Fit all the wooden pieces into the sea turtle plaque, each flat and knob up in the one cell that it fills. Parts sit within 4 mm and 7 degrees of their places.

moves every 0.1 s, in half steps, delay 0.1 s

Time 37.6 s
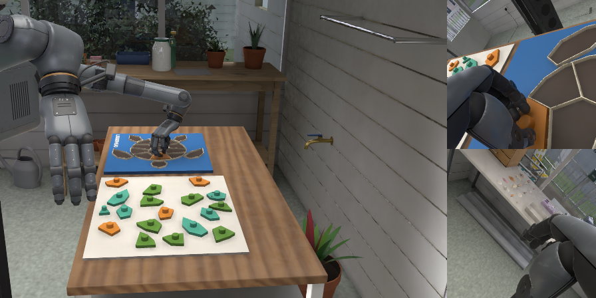C521 R446584428500600500536500407096t517487622i529606623m506607625r482607621e354562481 L445678712499600498559502580028t517476623i525431625m506431624r487459559e381606709

L506462474500488500500t500504501r500501506
L515466455500482500500m500498500r500501505
L522474437500478500500
L529486420500476500500r500500502
L534496410500476500500e521514487
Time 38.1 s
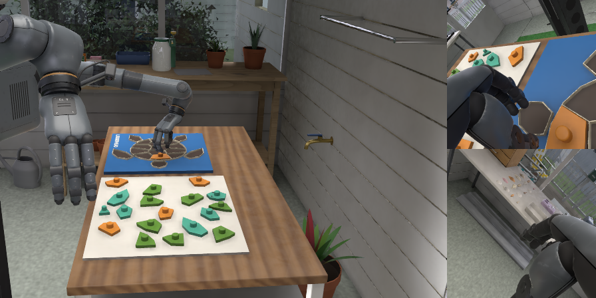C521 R446584428500600500536500407096t517487622i529606623m506607625r482607621e354562481 L451671698499600499545502589037t517480624i526426625m506426625r487460566e380604710

L536498404500476498500e525514486
L536500404500476498500e527516484
L534500404500474498500
L536500406500474498500
L536500406500476498500
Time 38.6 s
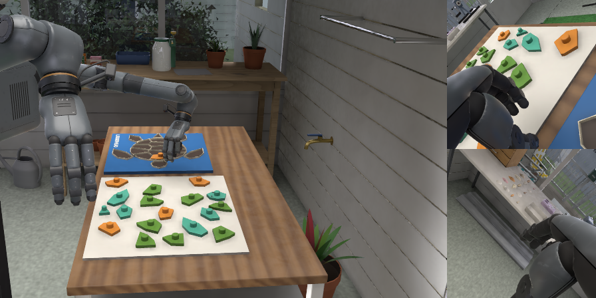C521 R446584428500600500536500407096t517487622i529606623m506607625r482607621e353562481 L461670675499600499525501597037t517480624i526426625m506426625r487460566e383606708

L536500404500476498500
L536500406500476498500
L536500406500476498500
L536500406500474498500
L536500404500474498500
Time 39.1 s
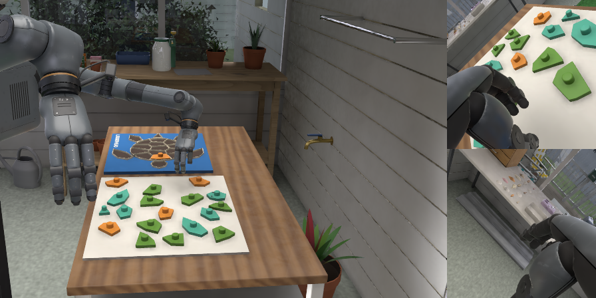C521 R446584428500600500536500407096t517487622i529606623m506607625r482607621e353562481 L474670647499600500499500600037t517480624i526426625m506426625r487460566e392613701

L538500403500476498500
L538500405500476498500
L538500405500476498500
L536500406500474498500
L536502406500474498500
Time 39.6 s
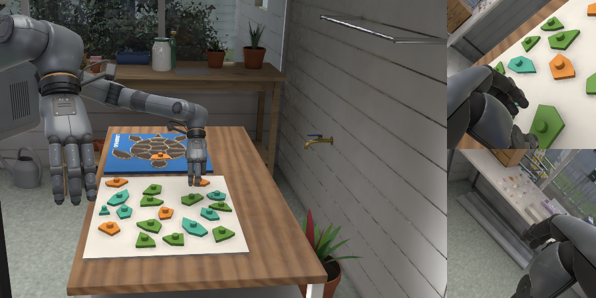C521 R446584428500600500536500407096t517487622i529606623m506607625r482607621e353562481 L485670621499600499476500597037t517480624i526426625m506426625r487460566e403619689

L536502406500476498500
L538500405502476498500
L538500405502476498500
L538500403500474498500
L536504404500474498500
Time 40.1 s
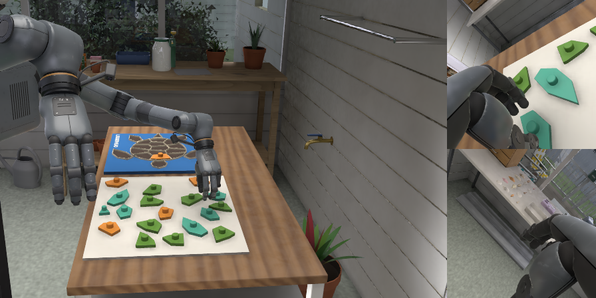C521 R446584428500600500536500407096t517487622i529606623m506607625r482607621e353562481 L496670595499600499454500589037t517480624i526426625m506426625r487460566e414623671

L536516406502476498500
L536528408502476498500
L531532418502480498500
L526530430502484498500
L517526451502490498500
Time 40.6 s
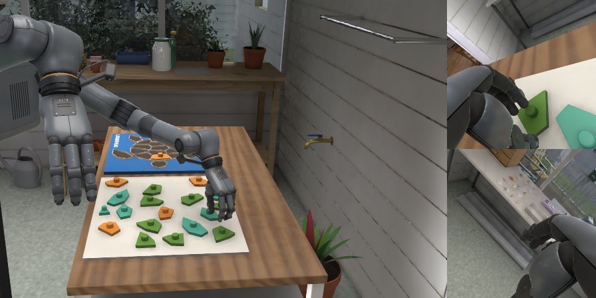C521 R446584428500600500536500407096t517487622i529606623m506607625r482607621e353562481 L506676571499600500437499578037t517480624i526426625m506426625r487460567e420624646

L510522469500494498500
L503514488
L498506498
hold
hold
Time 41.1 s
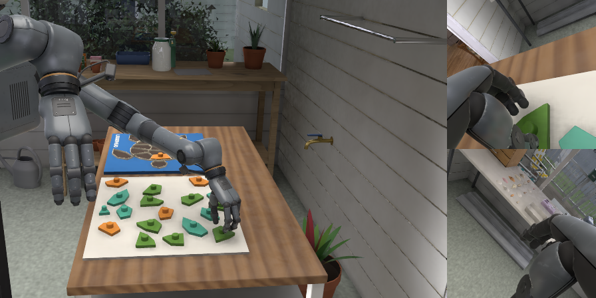C521 R446584428500600500536500407096t517487622i529606623m506607625r482607621e353562481 L508679567500600500435500576037t517480624i526426625m506426625r487460567e421623640

hold
hold
L496500504
hold
hold
L496498502
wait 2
L496512506t500494500i500505500m500505500
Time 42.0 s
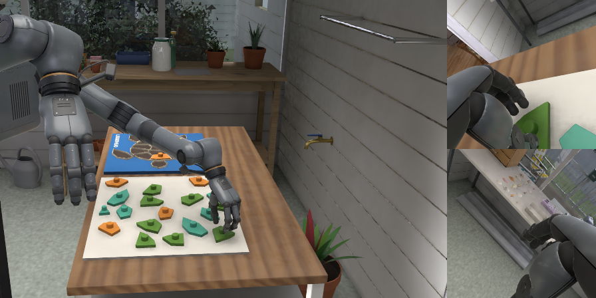C521 R446584428500600500536500407096t517487622i529606623m506607625r482607621e353562481 L509679567500600500435500576037t517480624i526426625m506426625r487460567e421623641

L497524510500500498500t500488500i499511500m500511500
L497522508t500488500i499512500m500512500
L496512502i499509500m500509500
Lt500495498i500503499m500503499
Lt501488496i500505498m500504498r500500497
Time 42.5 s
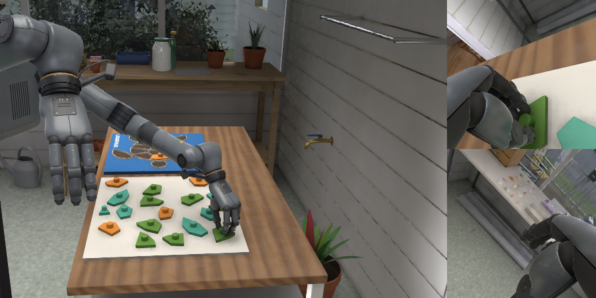C521 R446584428500600500536500407096t517487622i529606623m506607625r482607621e353562481 L509683568501600500435500576014t517469624i525438625m506439625r487460567e420624640

Lt502481493i499508497m500506496
Li499509497r500500497
L496490502t502489497i499507498m500504499r500500497
L496478502i499508498m500504499r500500497
L496466502r500500497
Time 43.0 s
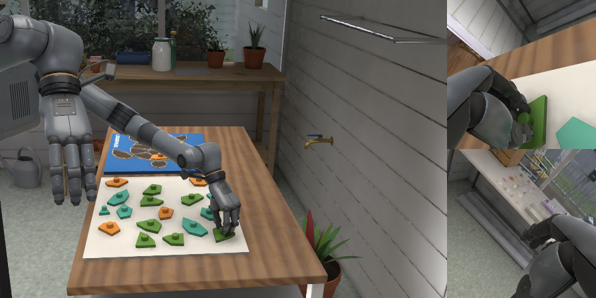C521 R446584428500600500536500407096t517487622i529606623m506607625r482607621e353562481 L509682569500600500435500576012t516467623i525437625m506439624r487460562e420624641

L496462500r500500497
L496474502
Lr500499498
hold
hold
